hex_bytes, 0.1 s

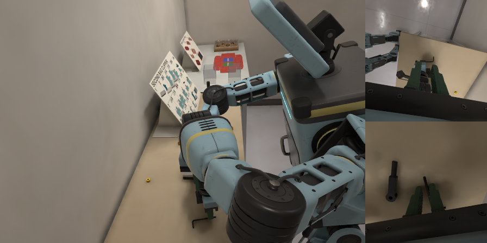R 14 826 679, 0 100 -1, 10 -1 -99, 16. L -1 560 559, 0 100 0, -99 0 14, 21. Base. Camera 851, -6 52 86, 99 11 0

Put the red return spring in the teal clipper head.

87B75878780580E8D6DB8800800800800800800D03800800800
